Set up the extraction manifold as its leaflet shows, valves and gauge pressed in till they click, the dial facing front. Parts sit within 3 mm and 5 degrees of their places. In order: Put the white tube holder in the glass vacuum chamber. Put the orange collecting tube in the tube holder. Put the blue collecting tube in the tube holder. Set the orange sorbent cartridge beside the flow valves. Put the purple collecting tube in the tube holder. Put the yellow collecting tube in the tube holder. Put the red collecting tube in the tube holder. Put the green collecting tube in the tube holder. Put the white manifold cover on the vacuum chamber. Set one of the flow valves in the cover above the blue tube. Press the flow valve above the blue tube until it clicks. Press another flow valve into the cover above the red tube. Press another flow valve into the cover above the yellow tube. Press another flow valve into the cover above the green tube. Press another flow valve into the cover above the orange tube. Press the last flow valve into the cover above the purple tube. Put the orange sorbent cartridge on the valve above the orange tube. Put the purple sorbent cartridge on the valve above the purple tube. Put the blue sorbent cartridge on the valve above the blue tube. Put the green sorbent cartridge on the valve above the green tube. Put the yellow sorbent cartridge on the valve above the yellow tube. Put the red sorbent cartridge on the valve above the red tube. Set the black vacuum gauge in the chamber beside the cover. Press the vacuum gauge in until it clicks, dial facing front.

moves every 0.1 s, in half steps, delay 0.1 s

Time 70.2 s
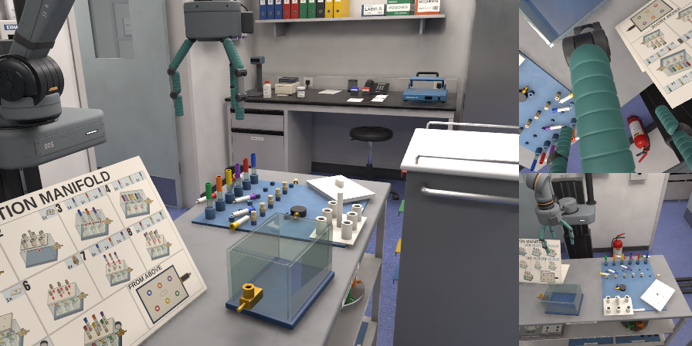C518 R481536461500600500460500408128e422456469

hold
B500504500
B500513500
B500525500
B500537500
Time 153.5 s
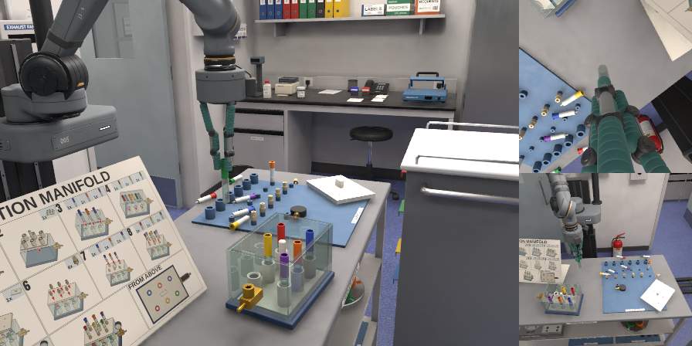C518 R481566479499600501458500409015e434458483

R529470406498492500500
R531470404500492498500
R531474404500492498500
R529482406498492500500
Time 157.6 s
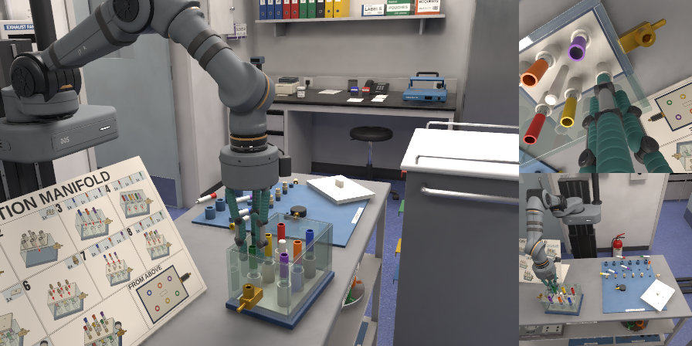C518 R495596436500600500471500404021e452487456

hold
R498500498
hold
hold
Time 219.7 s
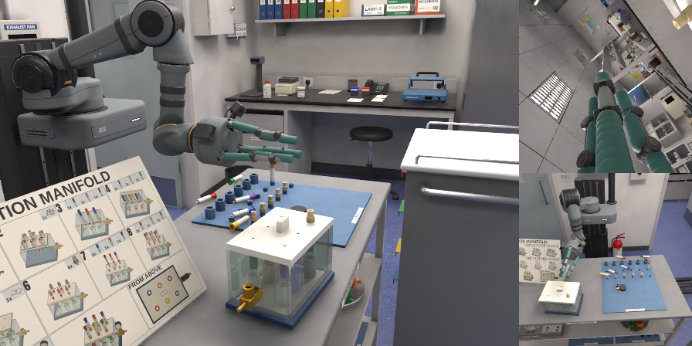C518 R514552456586501448498600498025e449492495

hold
hold
hold
R500498500
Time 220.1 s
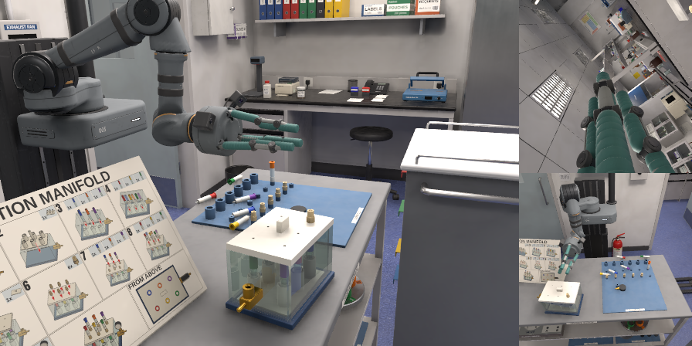C518 R514548456586500448499600498025e448489495

R500490500e500490500
R500474500e502474500
R500458500e500460500
R500454500e500454500
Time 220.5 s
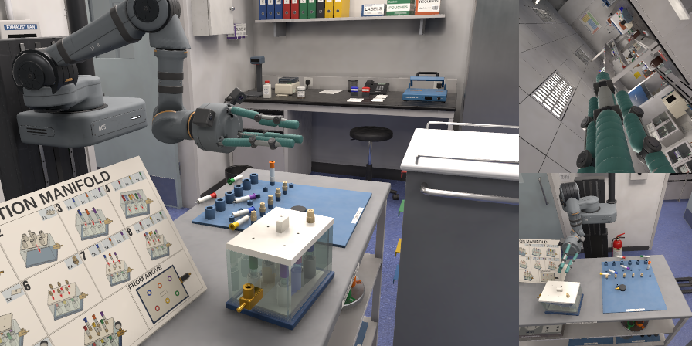C518 R514545456586500448499600498025e448486495

R500460500e502460500
R500472500e502472500
R500488500
hold
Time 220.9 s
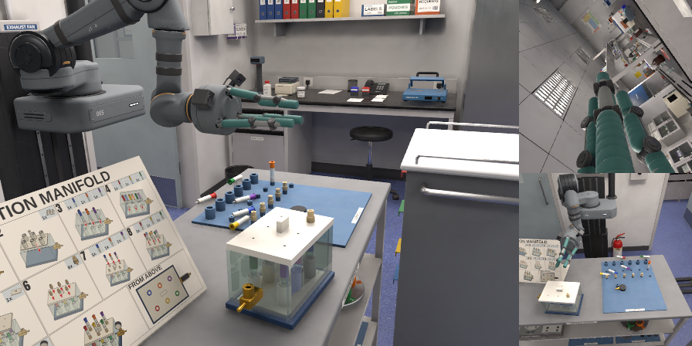C518 R514536456586500448499600498025e448477495

hold
hold
hold
B500495500
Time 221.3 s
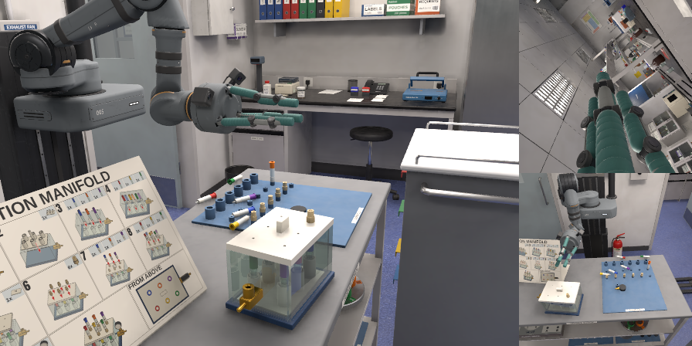C518 R514536456586500448499600498025e448477495

B500483500
B500467500
B501454501
B501448501
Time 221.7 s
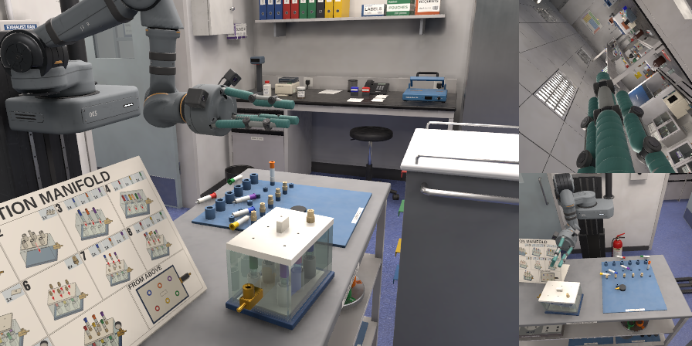C518 R512536451586500448499600498025e445477489

B501450501
B501460500
B500474500
hold
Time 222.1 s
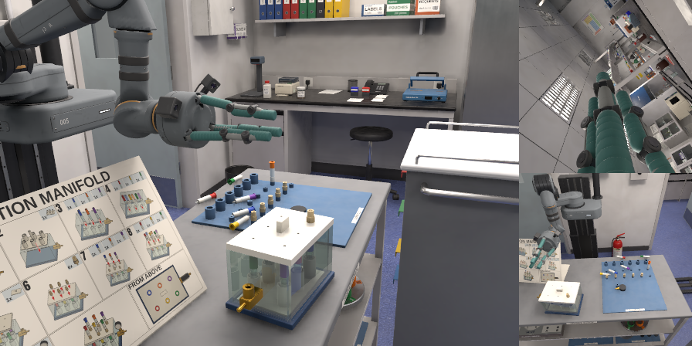C518 R502536428586500449499600498025e437477469

hold
hold
hold
hold
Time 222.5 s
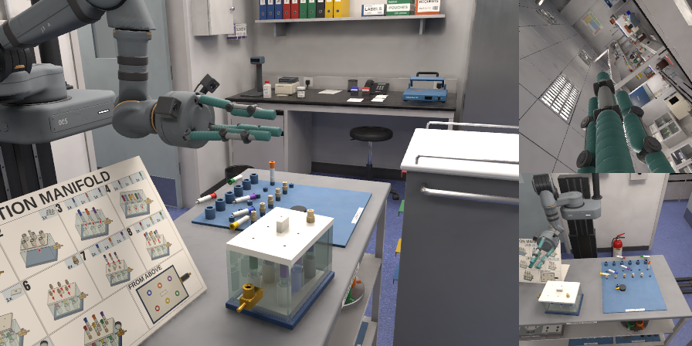C518 R503536429586500449499600498025e436477467

hold
hold
hold
R508510508496492508504
